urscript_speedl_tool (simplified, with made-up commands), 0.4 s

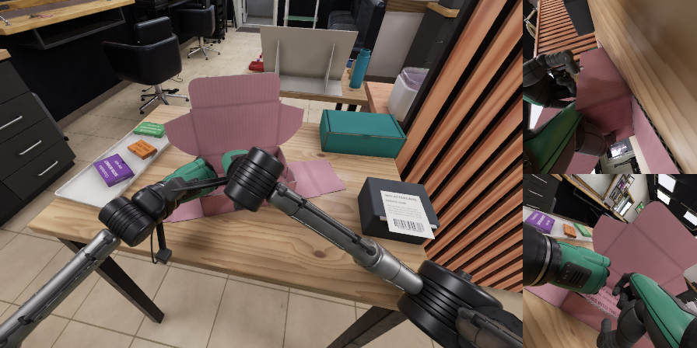R -51 369 336, -5 98 21, -21 -21 95, 28, tips 16 18 106, 16 77 108, 6 43 74, -10 40 66, -21 39 59. L -139 385 404, -21 38 90, -96 8 -25, 0, tips 13 -42 123, 16 -53 125, 6 -45 63, -10 -43 56, -22 -42 51. Base. Head -6 34. Camera 433, 1 69 72, 100 -2 0

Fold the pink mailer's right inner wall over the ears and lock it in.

right: speedl(in_tool([-0.073, 0.030, -0.078, 0.03, 0.06, -0.35]), a=5)
right: rq_move(180)
right: set_thumb([0.000, 0.000, 0.000])
right: set_index([0.000, 0.000, 0.000])
right: set_middle([0.000, 0.000, 0.000])
right: set_ring([0.000, 0.000, 0.000])
right: set_little([0.000, 0.000, 0.000])
left: speedl(in_tool([-0.001, 0.000, 0.003, -0.01, -0.02, 0.00]), a=5)
left: rq_move(255)
left: set_thumb([0.000, 0.000, 0.000])
left: set_index([0.000, 0.000, 0.000])
left: set_middle([0.000, 0.000, 0.000])
left: set_ring([0.000, 0.000, 0.000])
left: set_little([0.000, 0.000, 0.000])
set_base([0.000, 0.000, 0.000])
set_head([0.00, 0.00])
